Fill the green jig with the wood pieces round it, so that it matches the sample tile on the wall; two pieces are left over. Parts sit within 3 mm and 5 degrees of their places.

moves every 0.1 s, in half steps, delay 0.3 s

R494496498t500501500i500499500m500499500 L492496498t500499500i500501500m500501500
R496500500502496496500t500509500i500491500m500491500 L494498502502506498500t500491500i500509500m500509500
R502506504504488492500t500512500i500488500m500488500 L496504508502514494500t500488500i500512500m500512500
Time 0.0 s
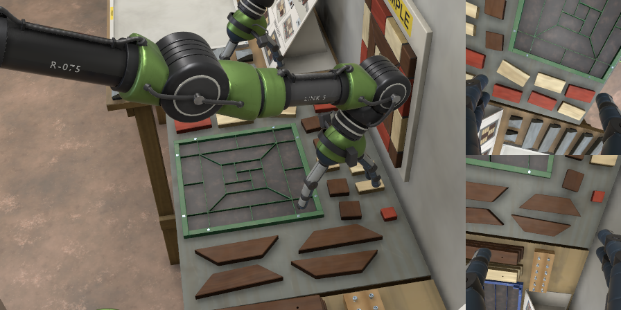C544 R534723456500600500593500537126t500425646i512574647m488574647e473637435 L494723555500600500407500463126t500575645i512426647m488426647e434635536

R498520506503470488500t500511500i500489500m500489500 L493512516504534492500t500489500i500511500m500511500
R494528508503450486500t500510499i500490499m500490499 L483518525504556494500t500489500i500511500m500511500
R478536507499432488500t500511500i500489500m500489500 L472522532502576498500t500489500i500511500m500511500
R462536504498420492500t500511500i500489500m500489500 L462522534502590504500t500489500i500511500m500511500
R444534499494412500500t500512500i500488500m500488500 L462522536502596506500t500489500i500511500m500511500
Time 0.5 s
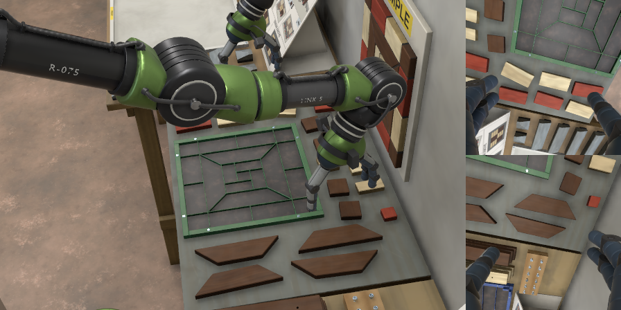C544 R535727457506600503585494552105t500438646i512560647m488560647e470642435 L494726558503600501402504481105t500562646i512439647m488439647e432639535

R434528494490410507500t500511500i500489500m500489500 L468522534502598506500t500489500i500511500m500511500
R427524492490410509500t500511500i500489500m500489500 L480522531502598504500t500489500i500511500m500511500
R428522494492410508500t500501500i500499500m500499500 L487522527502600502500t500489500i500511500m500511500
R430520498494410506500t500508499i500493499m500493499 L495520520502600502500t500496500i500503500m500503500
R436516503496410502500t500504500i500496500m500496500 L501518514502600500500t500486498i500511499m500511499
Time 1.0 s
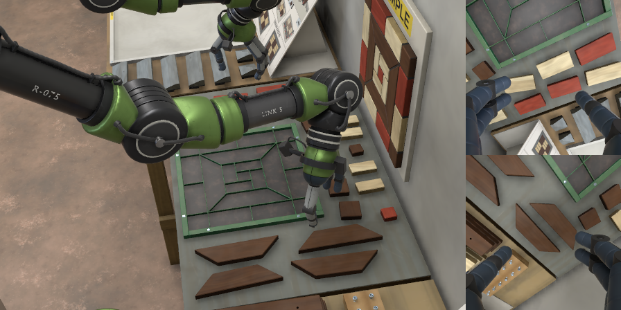C544 R524734457503600502534497594071t500455646i512544647m488544647e452660435 L488731566501600499414501552072t500545646i512456647m488456647e423651532

R438512505498412500500i500495500m500495500 L506516506502600500500t500497499i500503499m500503499
R438508507498416500500t500507500i500495500m500495500 L506516498502600498500t500487497i500511498m500511498
R444504507500428500500t500517497i500487498m500487498 L507514488502596498500t500504500i500498500m500498500
R458500506500446500500t500506499i500495499m500495499 L505512480500592498500t500504501
R474498503500466500500t500496500i500502500m500502500 L505508478500580498500
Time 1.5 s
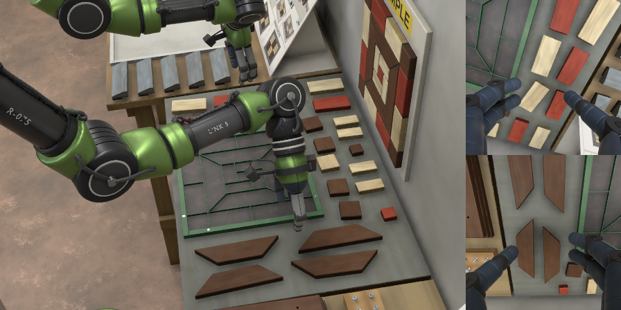C544 R511738458500600500472500596060t500461646i512538647m488538647e435671430 L488735570499600499468500595051t500534645i512466646m488466646e414660528

L503504480500560498500
R494500500i500505501m500505501 L501502486502538498500
hold
hold
hold
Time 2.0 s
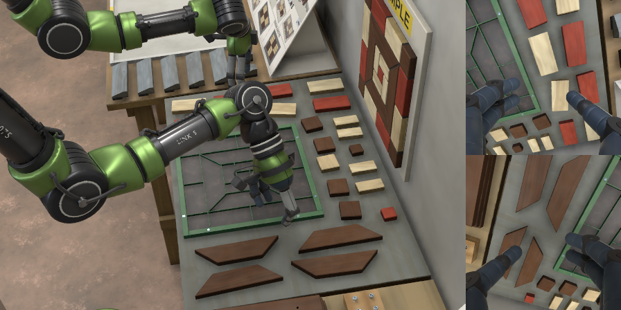C544 R504738459500600500443500582055t500463645i512536646m488536646e422677425 L490738566499600500532500595056t500537646i512464646m488464646e402669524

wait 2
L496498498
R498496498 L494498498
hold
L496498498
hold
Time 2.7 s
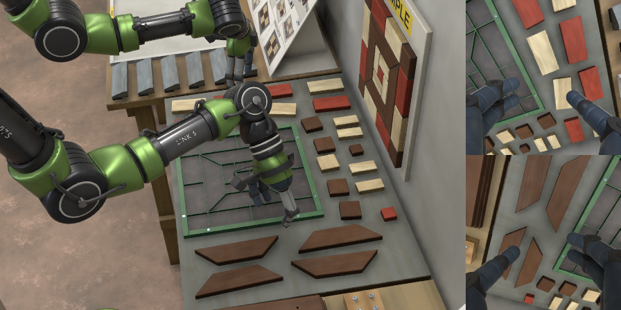C544 R504738459500600500443500582057t500462645i512536647m488536647e422677425 L490738565500600500534500594056t500537646i512464646m488464646e401669524

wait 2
L498498498
R496500498 L496498498 B501501499
R494500498500498500500 L492498496 B502502498
R494500496 L490498497498498500500 B503503497
R494498496 L488498497 B504504497
R494498496500498498500 L486498495 B504505496
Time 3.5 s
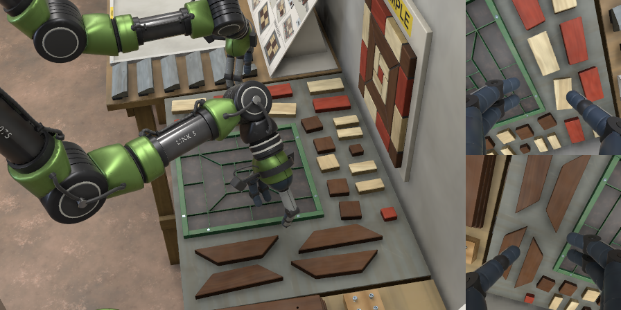C544 R504738459500600500443500582057t500462645i512536647m488536647e422677425 L489738565500600500534500594056t500537646i512464646m488464646e401670524

R492498496 L484500493500498500500 B505505496
R490498495500496500500 L481498491 B506506495
R490498493 L479498491500496500500 B506507494
R489500491 L479498491 B507508494
R487498491502498500500 L476498491500496500500 B508508493
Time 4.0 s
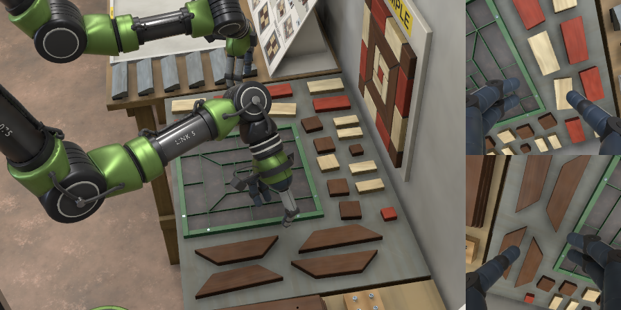C544 R504738459500600500443500582057t500462645i512536647m488536647e421678426 L489738565500600500534500594056t500537646i512464646m488464646e401671526

R487498491500496500500 L473500489 B508508493
R487498491500496500500 L473500489500496500500 B508509492
R485498491500496500500 L471498488500496500500 B509510492
R483500489500496500500 L469498488500496500500 B510510491
R485500491500496500500 L467498488500496500500 B510510491
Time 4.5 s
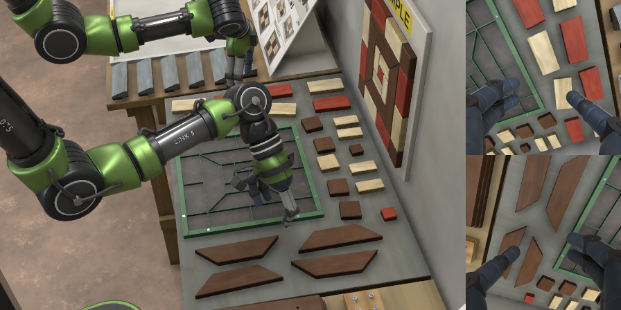C544 R504738459500600500443500582057t500462645i512536647m488536647e420679428 L489738565500600500534500594056t500537646i512464646m488464646e400674529

R485500489500494500500 L467500486500496500500 B511511490
R483500489 L467500486500494500500 B511512490
R483498489500494500500 L465500486 B511512490
R483498489 L463498486500494500500 B511512490
R481498487500494500500 L463498484 B512512490
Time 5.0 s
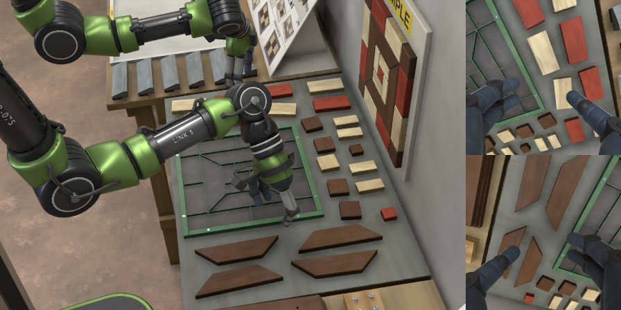C544 R504738459499600500443500582057t500462645i512536647m488536647e418680431 L490738565500600500534500594056t500537646i512464646m488464646e399677533

R481498487 L463498484500494500500 B512512490
R483500487500494500500 L465500484 B512512489
R483500487 L463500484500494500500 B511513489
R483500487500494498500 L463500484500494500500 B511513489
R481498487500494498500 L461498486500494500500 B512512490
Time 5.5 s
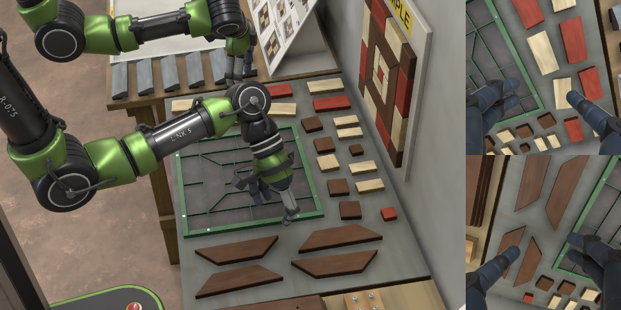C544 R504738459499600500443500582057t500462645i512536647m488536647e417681435 L490738566500600500534500594056t500537646i512464646m488464646e398679538

R481498487 L463498486500496500500 B512512490
R483498487500496500500 L465500486500496502500 B511512490
R483500489500496500500 L467500486500496500500 B511512490
R483500489500494500500 L465498486500494500500 B511511490
R485498489500494500500 L465498486 B511511490
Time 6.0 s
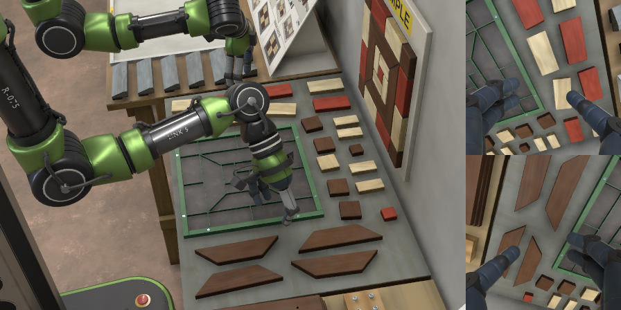C544 R504738459500600500443500582057t500462645i512536647m488536647e414681439 L489738566500600500534500594056t500537646i512464646m488464646e397680544

R485498489 L467498486500496500500 B510511491
R483500489500496500500 L469500486500496500500 B510511491
R485500491500496500500 L469500488500496500500 B509510491
R485498491500496500500 L471500490500496500500 B509509492
R487498491500496500500 L473498489500496500500 B508508493
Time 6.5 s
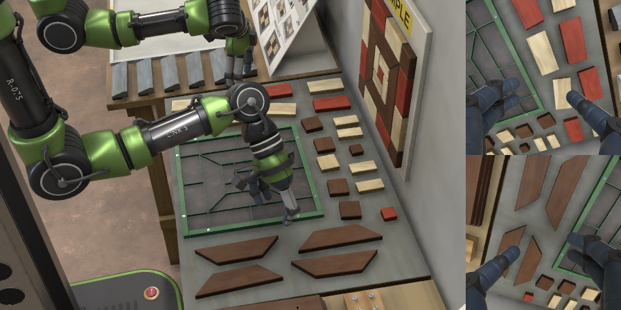C544 R504738459500600500442500582057t500462645i512536647m488536647e413681443 L489738566500600500534500594056t500537646i512464646m488464646e397681550

R487498491500496500500 L475498489500496502500 B508508493
R489500491 L477498489 B507508494
R490500493500498500500 L479500491500496500500 B506507494
R490500495500498500500 L482500493 B506506495
R490498495 L482498493 B505505495
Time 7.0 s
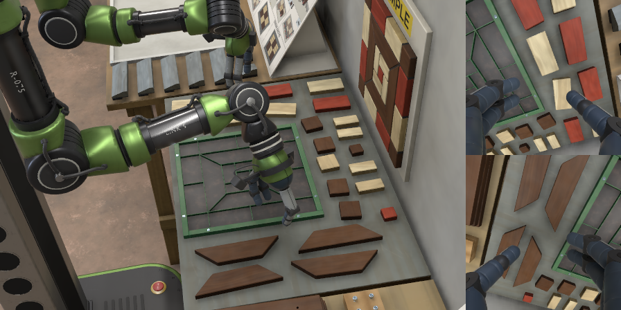C544 R504738459500600500442500582057t500462645i512536647m488536647e412682446 L489738566500600500534500594056t500537646i512464646m488464646e397681555

R492498494500498500500 L486498493500498500500 B504505496
R494498494 L488498493 B503504497
R494498496500498500500 L488500495 B503503498
B502502498
R496500498 L494500498 B502501498
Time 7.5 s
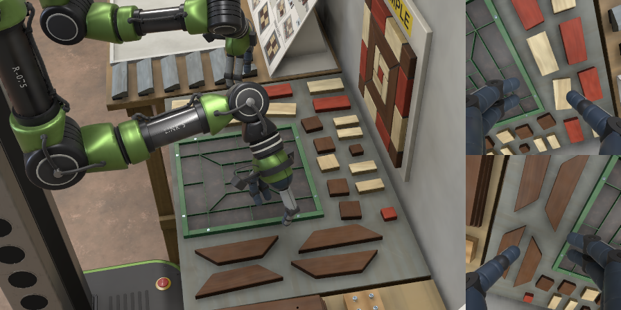C544 R504738459500600500443500582057t500462645i512536647m488536647e411682448 L489738566500600500534500594056t500537646i512464646m488464646e397682558

hold
hold
hold
hold
R498498500
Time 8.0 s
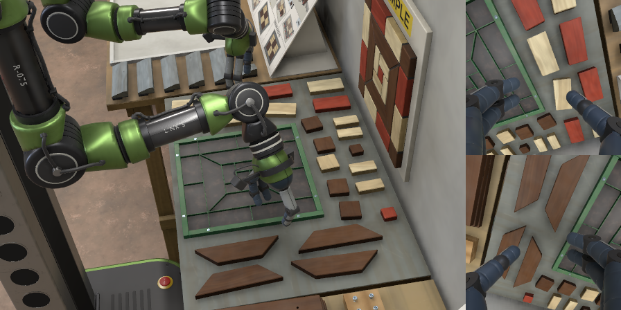C544 R504738459500600500442500582057t500462645i512536647m488536647e411682449 L489738566500600500534500594056t500537646i512464646m488464646e397682559

L498498500
hold
hold
hold
R498498500
Re500510500 Le502510500
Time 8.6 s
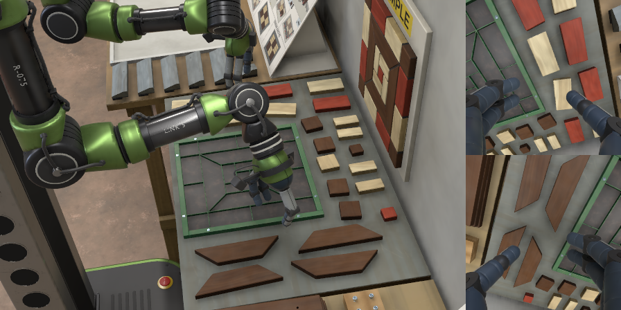C544 R504738459500600500442500582057t500462645i512536647m488536647e411682449 L489738565500600500534500594056t500537646i512464646m488464646e397682559

Re502518500 L498498500e502518500
R498498500e502526500 Le502526500
Re502528500 Le502528500
Re502534502 Le504534500
Re504538502 Le504538500
Re506542502 Le506542500
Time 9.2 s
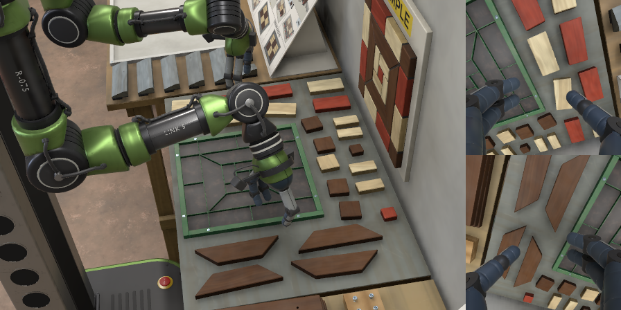C544 R504738459500600500442500582057t500462645i512536647m488536647e411685449 L489738566500600500534500594056t500537646i512464646m488464646e397685559

Re506546502 Le508546500
Re508548504 Le508548500
Re510550503 L498498500e510550499
Re512550503 Le512550499
Re512550503 Le514550499
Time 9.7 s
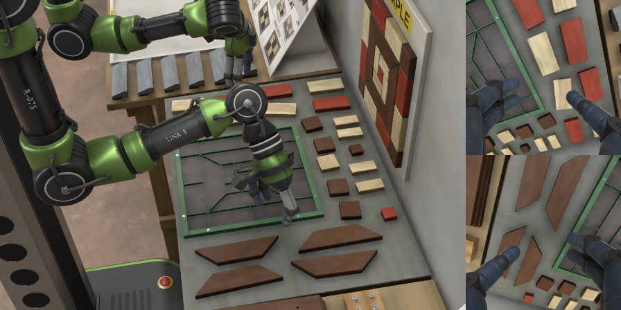C544 R504738459500600500442500582057t500462645i512536647m488536647e412695449 L489738565500600500534500594056t500537646i512464646m488464646e398695559

Re514550503 Le514550499
Re516550505 Le516550497
Re516550505 Le518550497
Re518550505 Le520550497
Re518546505 Le520546497
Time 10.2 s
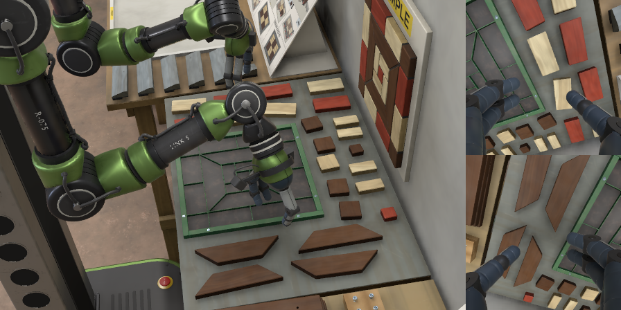C544 R504738459500600500442500582057t500462645i512536647m488536647e415706450 L489738566500600500534500594056t500537646i512464646m488464646e401706558

Re518542505 L498500500e518542497
Re516534505 Le516534497
Re514528503 Le514528499
R498500500e512522503 Le512522499
Re508518502
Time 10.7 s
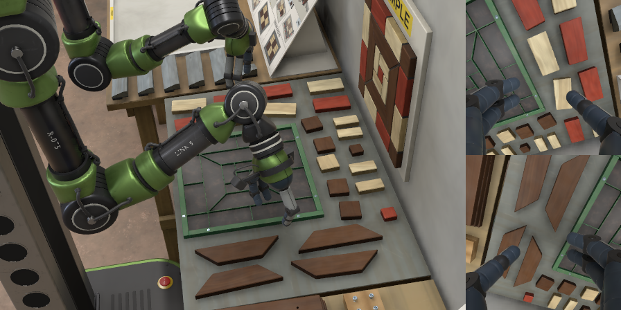C544 R504738459500600500442500582057t500462645i512536647m488536647e417715451 L489738566500600500534500594056t500537646i512464646m488464646e404715558

L498500500
hold
hold
R500502500500498500500 L496502500
R512508507500490500500 L486508499500494500500
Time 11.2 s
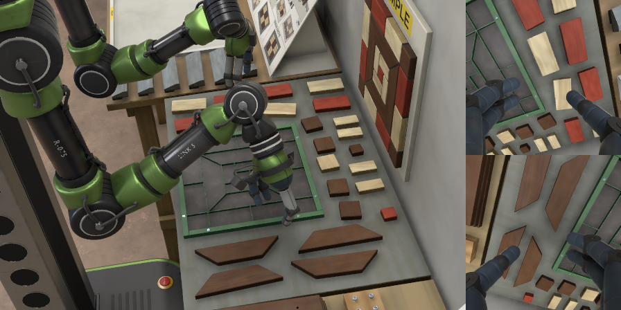C544 R504738459500600500442500582057t500462645i512536647m488536647e420720451 L489738566500600500534500594056t500537646i512464646m488464646e406720558

R531516520500478500500 L472516499500488498500
R564530541500458500500 L444532499500476496500
R593546559500438498500 L420550498500466494500
R618562572502422498500 L400564497500456492500
R630572579502412498500 L392572498500452492500
R628576577502414498500 L392574500500452492500
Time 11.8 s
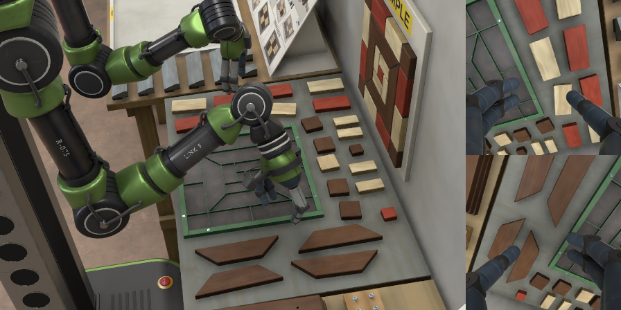C544 R512742464499600500429499570057t500462645i512536647m488536647e425719453 L483742565501600500524499597056t500537646i512464646m488464646e397720559

R618574572502420496500 L400572499500456492500
R591560555502438496500 L420560498500466494500
R562542537502458496500t500501500 L442544499498476496500
R533522518502478496500 L468522500498486498500
L486508499
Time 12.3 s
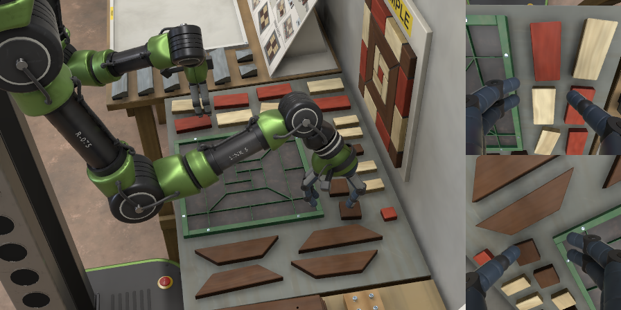C544 R539758481499600499401499514057t500462645i512536647m488536647e443715459 L460758565508600502489499599056t500537646i512464646m488464646e373717564

R502500500502498498500
hold
hold
hold
hold
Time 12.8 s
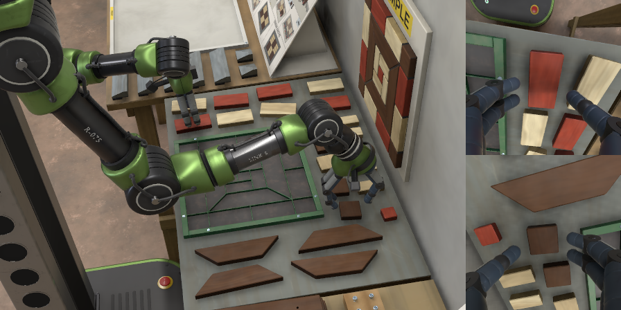C544 R546762484500600500400500500056t500463645i512536647m488536647e446714459 L454762565509600502481500598056t500537646i512464646m488464646e369716565

hold
L500500500
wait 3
L498516500
L498530500
L498540500
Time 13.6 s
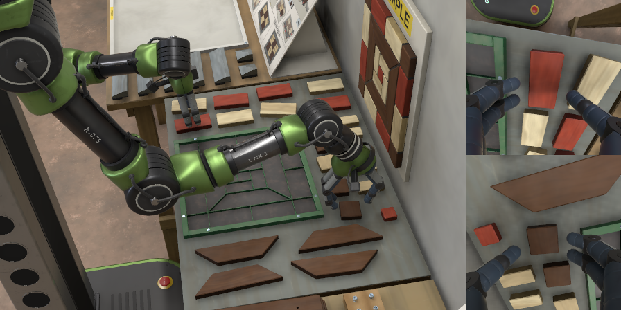C544 R546762484500600500400500500056t500463645i512536647m488536647e445714459 L455762565509600502481500598056t500537646i512464646m488464646e369716565

L498536500
L498524500
hold
hold
hold
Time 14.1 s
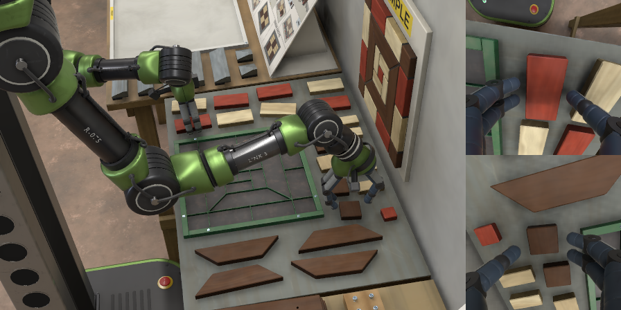C544 R546762484500600500400500500056t500463645i512536647m488536647e445714459 L455769565509600502481500598056t500537646i512464646m488464646e369715565

Lt500496500i500504500m500504500
Lt500495500i500505500m500505500
Lt500495500
Lt500495500i500505500m500505500
Lt500495500i500505500m500505500
Lt500495500
Lt500495500i500505500m500505500
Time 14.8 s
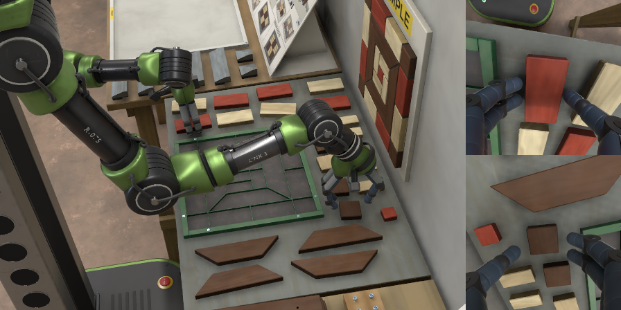C544 R546762484500600500400500500056t500463645i512536647m488536647e446714459 L455770565509600502481500598048t500533646i512468646m488468646e369715565

Lt500498499i500501500m500501500
Lt500494498i500504499m500504499
Lt500491497i500506498m500506498
L498498500t500490497i500507498m500508498
L498484500t500490498i500508499
L498466498500502500500
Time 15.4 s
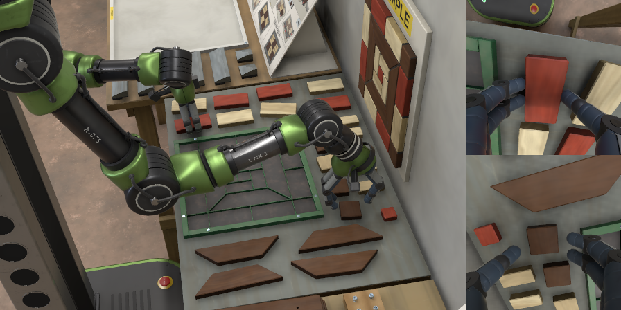C544 R546762484500600500400500500056t500463645i512536647m488536647e446714459 L455769565509600502481500598041t500529645i512471646m488471647e369715565

L499458486500510500500t500491498
L500458470500522502500
L503462440502542502500
L505468412502562504500
L506478388500578504500
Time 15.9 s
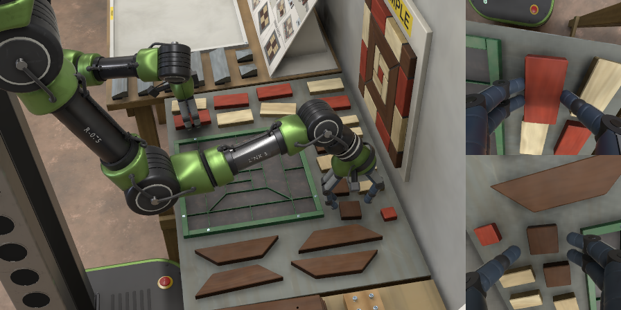C544 R546762484500600500400500500056t500463645i512536647m488536647e446714459 L455764564509600501484500599040t500528645i512471647m488471646e369715566

L507486373498590504500
L507494365498596502500
L507498363498598500500
L507500363496596500500
L507502363496596500500
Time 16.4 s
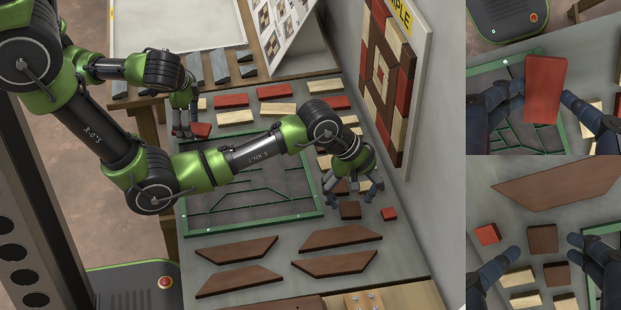C544 R546762484500600500400500500056t500463645i512536647m488536647e446714459 L456759542506600499538499593040t500528645i512471647m488471646e377717574

L507508367494594500500
L507516375494588498500
L505518402494570498500
L504514430496550498500
L502508462496528498500
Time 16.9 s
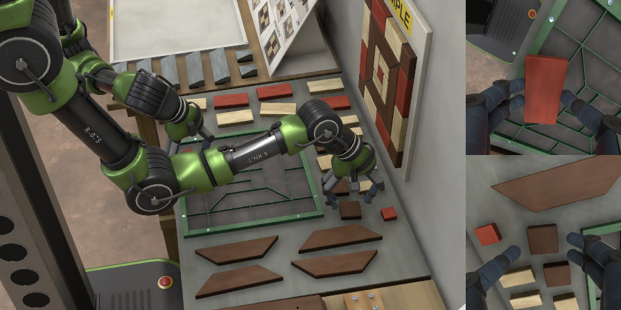C544 R546762484500600500400500500056t500463645i512536647m488536647e445714459 L458759511502600494591500542040t500528645i512471647m488471646e387719572

L499504484
hold
hold
hold
R498514502 L498506502
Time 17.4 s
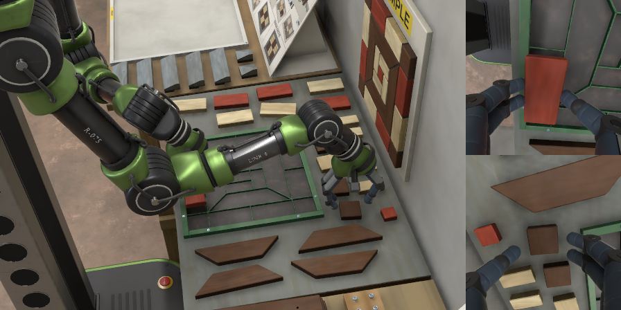C544 R546762484500600500400500500056t500463645i512536647m488536647e445714459 L459762499501600492599500514040t500528645i512471647m488471646e390719569

R498530504500498500500 L498512504
R498538504 L498518504
R498534502 L498520502
R498522500 L498518500
L498514500
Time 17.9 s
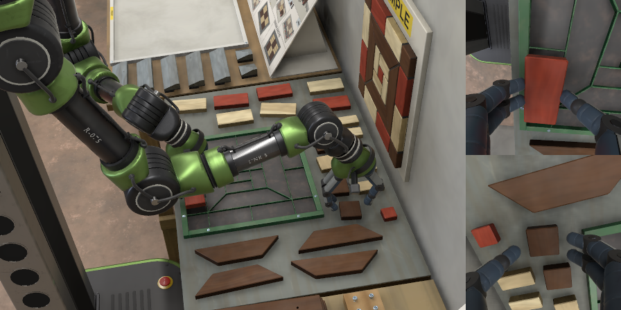C544 R546765485500600500400500500056t500463645i512536647m488536647e445714459 L459763500501600491599500514040t500528645i512471647m488471646e389719570

hold
hold
hold
Rt500505500i500495500m500495500 Lt500496499i500504499m500504499
Lt500499500i500500501m500501500
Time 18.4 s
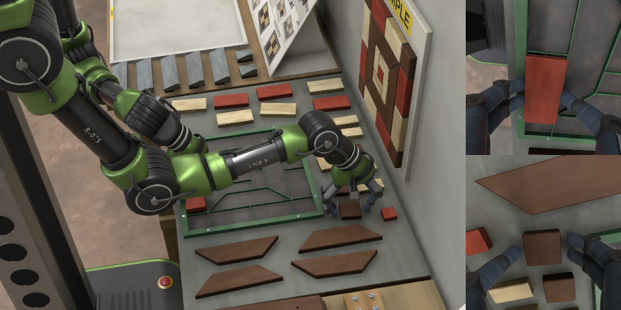C544 R546769485500600500400500499056t500463645i512536647m488536647e445714459 L459767500501600491599500514040t500528645i512471647m488471646e389719570

Rt500505500i500495500m500495500 Lt500502500i500498500m500498500
Rt500505500i500495500m500495500 Lt500503500i500497500m500497500
Rt500505500i500495500m500495500 Lt500503500i500495500m500496500
Rt500505500i500495500m500495500 Lt500503500i500495500m500496500
Rt500499500i500499500m500499500 Li500494501m500498500
Rt500503499i500497499m500497499 Lt500502500i500494501
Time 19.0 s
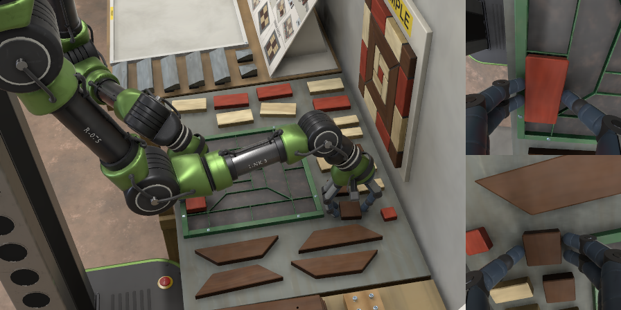C544 R546769485500600500400500499046t500468645i512531647m488531647e445714459 L459767500501600491599500514043t500531645i512471646m488470646e389719570

Rt500507498i500495499m500495499
Rt500511497i500493498m500493498 Li500495501
L498496498i500495500
Ri500492498m500492498 L498486498
L506478504500498498500i500497500
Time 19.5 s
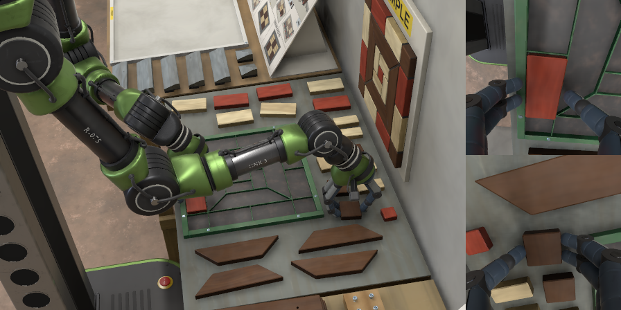C544 R546769485500600500400500499041t500471645i512529647m488529647e445714459 L459767500501600491599500514050t500534645i512466647m488467646e389719570

L519474513500492500500t500501500i500501500m500499500
L544476530502478500500i500503500
L573480548502462500500
L600484565504448500500t500501500
L618486576504440500500
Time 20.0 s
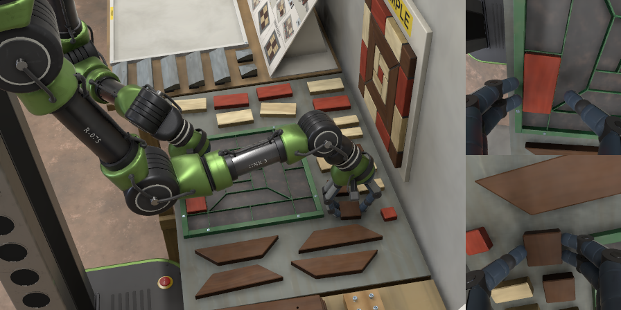C544 R546769485500600500400500499040t500471645i512529646m488529646e445714459 L463763502501600491598500519052t500534645i512463647m488466646e389719569

R500492500 L629488581504434498500
R500476500 L631490585502432498500
R494460500 L631492587502432498500
R484454503500498500500 L633494587502432496500
R464458506500494500500 L633498587502432496500
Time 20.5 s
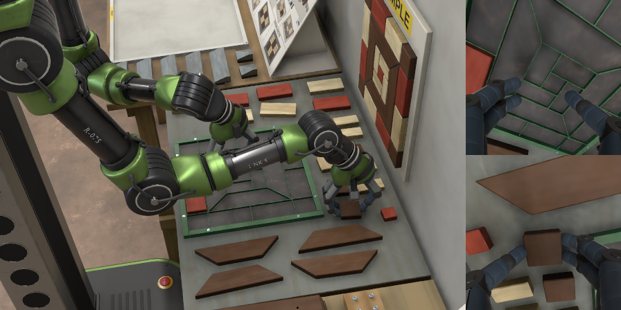C544 R546768485500600500400500499040t500471645i512529646m488529646e445714459 L489760519504600494579500561052t500535645i512465647m488466646e401720557

R439466511500490500500 L633500587502432496500
R413478517500488500500 L629502585502432496500
R393490520500484500500 L625502581502434496500
R399502519500486502500 L616504576500440494500
R423514514500488502500 L606506570500446494500
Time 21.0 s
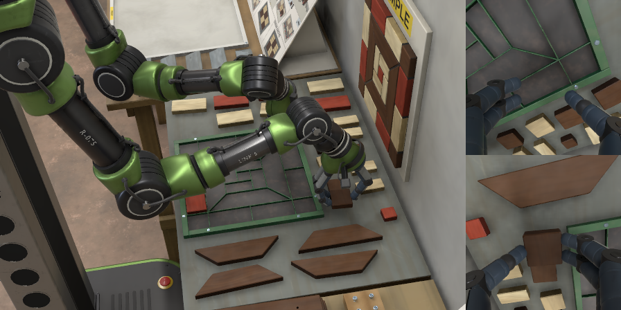C544 R539760486501600500400501495040t500471645i512529646m488529646e441715458 L516760536508600497543500590052t500535645i512465647m488466646e420717550

R454518508 L594506563500452494500
L583506556500458496500
L564504543500466496500
R498500500 L546502530500476496500
L525500517500486498500
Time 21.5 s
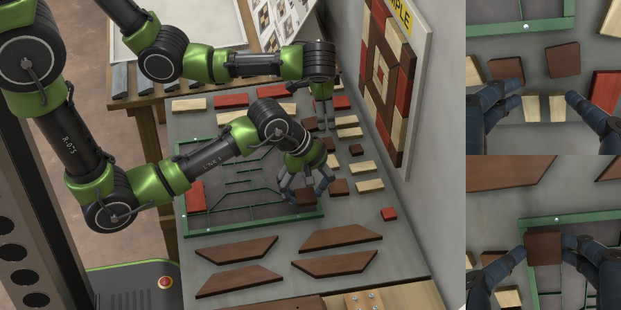C544 R521762489500600500401500487040t500471645i512529646m488529646e424719454 L543762554511599501497499600052t500535645i512465647m488466646e452703550

R496498500 L510498507500494498500
hold
hold
hold
R500506500 L498498500t500496500i500504500m500504500
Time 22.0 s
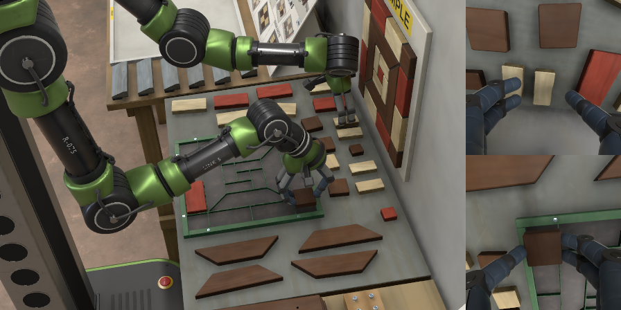C544 R521762489500600500401500487040t500471645i512529646m488529646e424719454 L549762558513599502485500599052t500535645i512465647m488466646e460697550

R500512502 Lt500495500i500505500m500505500
R500518502 L502504502i500505500
R500518502 L506512504t500495500i500505500m500505500
R498518500 L506522504t500496500i500505500m500505500
R498514500 L502530502t500498500i500502500m500501500
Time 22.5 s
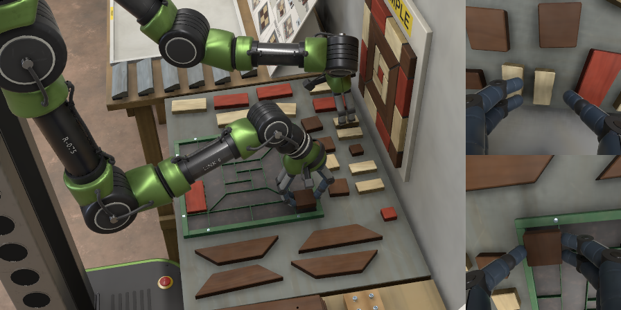C544 R521764490500600500401500487040t500471645i512529646m488529646e424719454 L550763558513599502485500599045t500531645i512469647m488470646e460696550

L498532500t500495499i500504499m500504499
L496528500t500499500i500502500m500501500
L496520500t500495499i500504499m500504499
Lt500500501i500501500m500500501
Lt500496499i500503500m500503500
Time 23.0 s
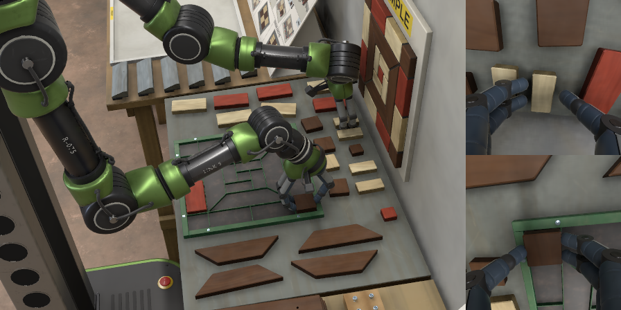C544 R521767490500600500401500487040t500471645i512529646m488529646e424719454 L551769558513599502485500599034t500526645i512474646m488474646e462694550

R500500500 Lt500502501i500499501m500499501
hold
Li500498502
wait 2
R500498502
Li500498502
